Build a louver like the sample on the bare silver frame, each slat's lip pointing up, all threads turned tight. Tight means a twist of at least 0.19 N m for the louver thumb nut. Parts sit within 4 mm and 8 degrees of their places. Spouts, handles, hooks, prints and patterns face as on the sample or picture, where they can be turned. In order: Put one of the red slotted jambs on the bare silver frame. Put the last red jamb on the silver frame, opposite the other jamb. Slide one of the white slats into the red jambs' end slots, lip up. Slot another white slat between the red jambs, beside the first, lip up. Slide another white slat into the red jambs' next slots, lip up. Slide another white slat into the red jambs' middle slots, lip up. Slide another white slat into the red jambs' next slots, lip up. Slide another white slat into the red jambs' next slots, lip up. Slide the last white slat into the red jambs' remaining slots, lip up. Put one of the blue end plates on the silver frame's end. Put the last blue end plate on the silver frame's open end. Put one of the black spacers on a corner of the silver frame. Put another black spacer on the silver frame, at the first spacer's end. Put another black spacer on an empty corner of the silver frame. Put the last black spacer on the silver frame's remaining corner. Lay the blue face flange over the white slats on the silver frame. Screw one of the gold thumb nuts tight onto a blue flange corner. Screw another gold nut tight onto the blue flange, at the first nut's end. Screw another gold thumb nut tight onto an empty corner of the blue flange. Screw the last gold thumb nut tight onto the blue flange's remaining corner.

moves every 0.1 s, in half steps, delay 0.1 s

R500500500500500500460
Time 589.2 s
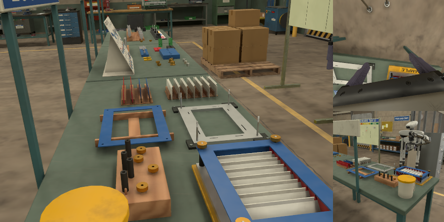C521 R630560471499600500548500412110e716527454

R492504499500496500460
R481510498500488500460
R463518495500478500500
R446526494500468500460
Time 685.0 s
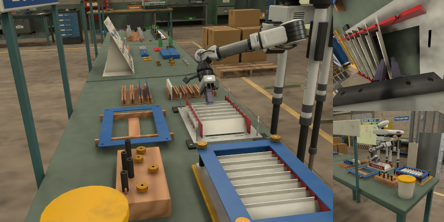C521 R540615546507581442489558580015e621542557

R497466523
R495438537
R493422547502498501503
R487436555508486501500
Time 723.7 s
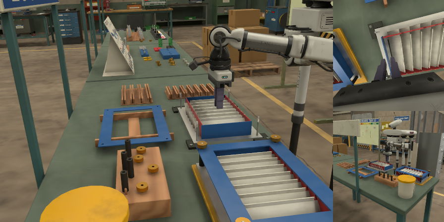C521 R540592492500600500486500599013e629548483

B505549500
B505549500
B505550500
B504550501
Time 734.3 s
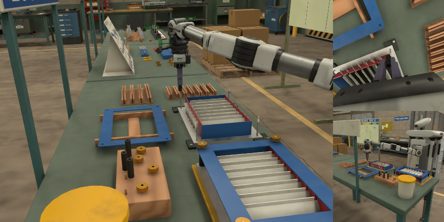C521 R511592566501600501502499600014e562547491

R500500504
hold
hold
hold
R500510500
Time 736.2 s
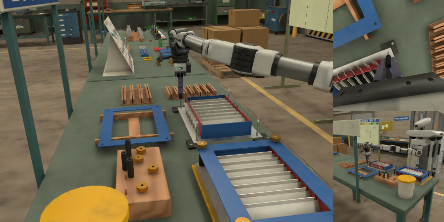C521 R512603567501600501502499600014e561552491

R502550501
R502540501
R500528500
R500512500
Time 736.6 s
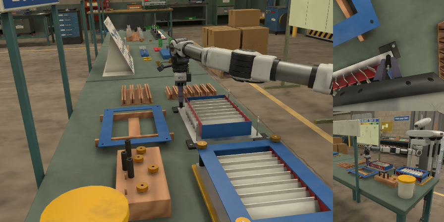C521 R512612567501600501502499600014e559556490

hold
R500502500
hold
hold
R500502500500500500510
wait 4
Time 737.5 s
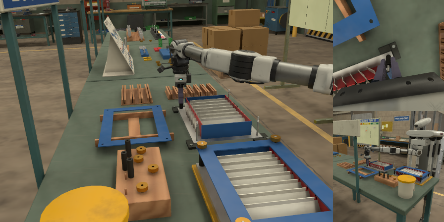C521 R512613567500600501502499600014e559557490

hold
R500488500
R500468500
R499440497
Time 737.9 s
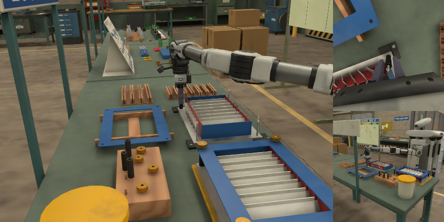C521 R512612567500600501502499600024e559557490

R499412493
R492414468500498500503
R481442428498494499500
R472478394498490499500
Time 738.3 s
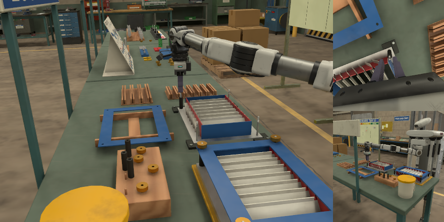C521 R511597565500600501502499600024e560550489

R470494382500490500500
R472498383500492500500
R472496383500492500500
R472498383500490500500
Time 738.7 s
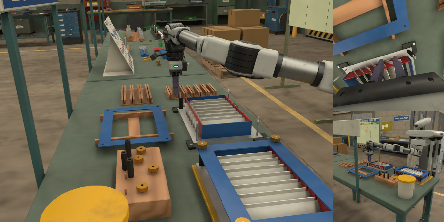C521 R505594543500600501495499600027e552546466

R470500382499490497500
R470500384499492497500
R470498384500492500500
R472498383500490500500e508504412
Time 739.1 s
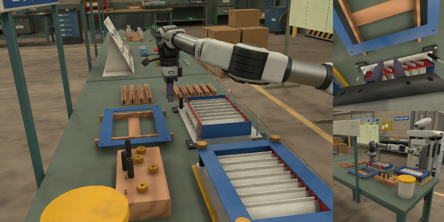C521 R499594519500600500489500599027e551545445

R472498383500490500500
R471500385498492499500
R470498384498492499500
R470498384500490500500
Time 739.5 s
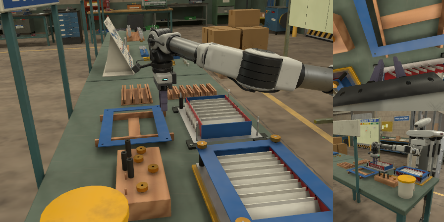C521 R493594496500600501483499598027e553546428

R470498384500490500500
R471498385500492500500
R471498385500492500500
R470498382500490500500
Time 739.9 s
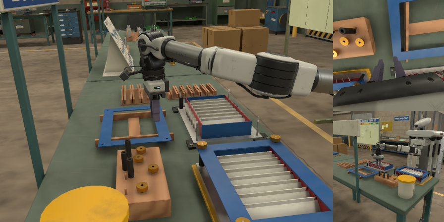C521 R487593472500600501476499597027e557546415

R470498382498490499500
R470498384498492499500
R470498384500492500500
R470498384500490500500
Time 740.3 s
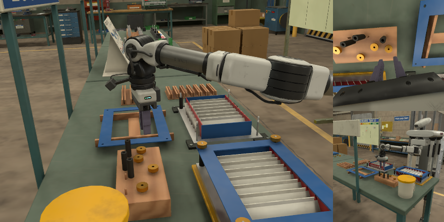C521 R481593449500600500470500595027e561546408

R471498387499490502500
R476498405499492502500
R481498428
R489498456498498499500
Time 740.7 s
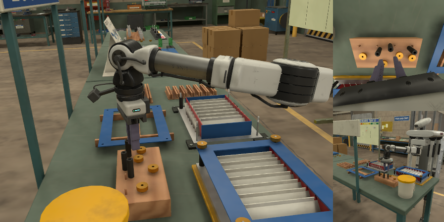C521 R475592426500600501464499593027e562547404

R494500478498498499500
R497500492
hold
hold
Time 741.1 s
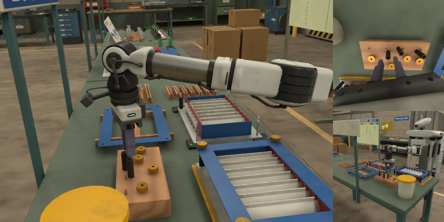C521 R474592420500600500463500593027e562547405

hold
R500512500
R500526500
R501540498
R500544500
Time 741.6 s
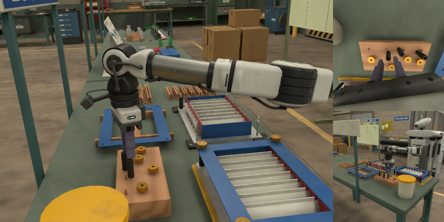C521 R473594420500600500463500593027e562548405

R500540500
R500530500
R500516500
hold
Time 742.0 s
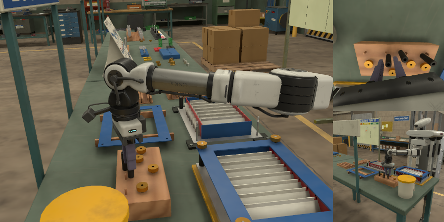C521 R473602420500600500463500593027e562552403

hold
R500500500500500500473
hold
hold
hold
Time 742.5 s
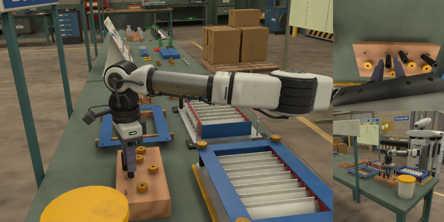C521 R473603420500600500463500593019e562552403

hold
hold
R500488500
R500468500
R505444509
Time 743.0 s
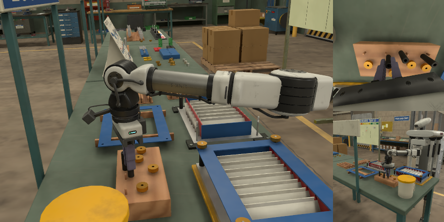C521 R473602420500600500463500593014e562552403

R514424523
R528428547
R546456575500502500500
R556486596
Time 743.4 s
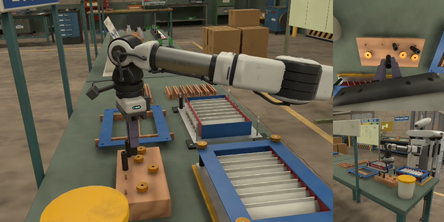C521 R477588426500600500463500593014e563545404

R560500602
R561504605501502498500e506500492
R561504605
R561504605501502498500
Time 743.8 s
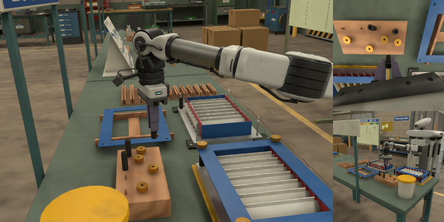C521 R489588447500600500464500593014e566543400

R559502604
R561502605502502501500
R560504602
R560504602501504498500
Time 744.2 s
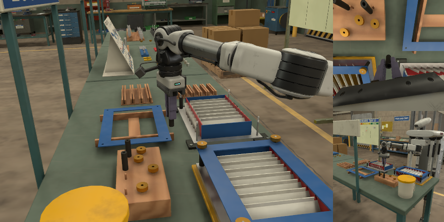C521 R502588468499600500465500594014e565541403

R560502602
R559502604
R560502602500502500500
R560502602
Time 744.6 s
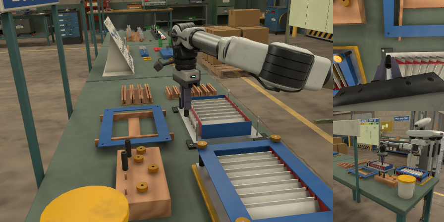C521 R514589489500600500467500594014e561540410

R560504602
R560504602500502500500
R560502602e479502569
R559502604502502501500e481502575
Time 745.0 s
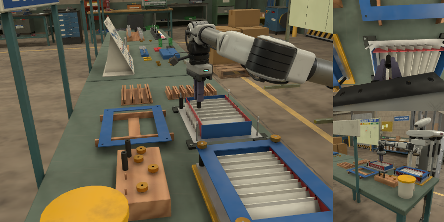C521 R526590510500600500468500595014e557538423

R559502604503502499500
R558502602
R558502602500502500500
R558502602
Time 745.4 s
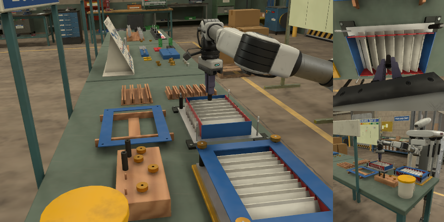C521 R539590531500600500469500595014e554538439

R559502604500502500500
R559502604500502500500
R560502602
R558504602502502501500
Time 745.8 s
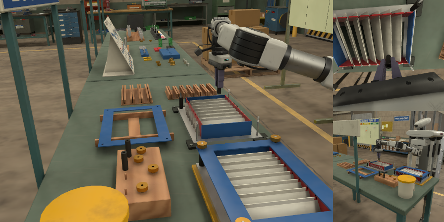C521 R551591552500600500471500596014e554537459

R557502599
R550502587502502501500
R538502564
R522502540
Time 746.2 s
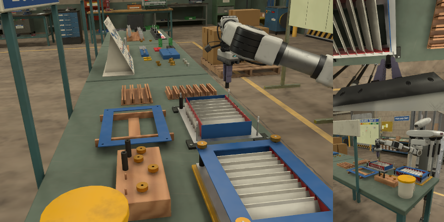C521 R562591570500600500472500596014e558538478

R511500520
hold
hold
R500500500
hold
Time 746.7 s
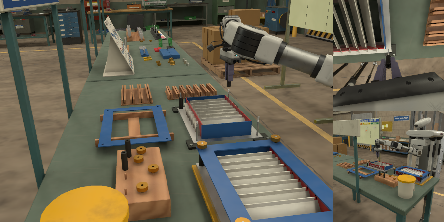C521 R564592574500600501472499596014e560538483

hold
R500508500
R500518500
R500524500
R500522500
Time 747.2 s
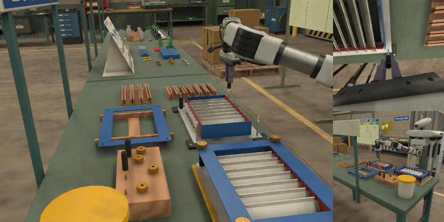C521 R564594574500600501472499596014e560539483

R501522498
R501526498
R500526500
R500526500
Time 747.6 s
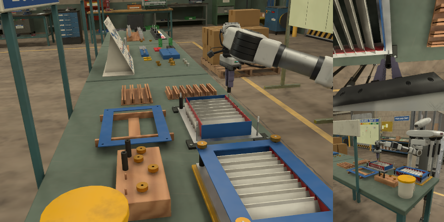C521 R564599574500600501472500596014e559541483

R500530500
R500536500
R500542500
R500544500
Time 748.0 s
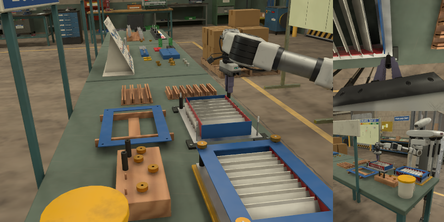C521 R564605574500600501472500596014e559544483

R500538500
R500528500
R500514500
hold
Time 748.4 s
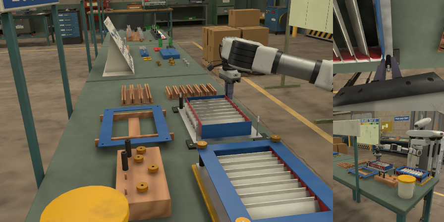C521 R564612574500600501472499596014e558547484

hold
R500500500499502502510
hold
hold
hold
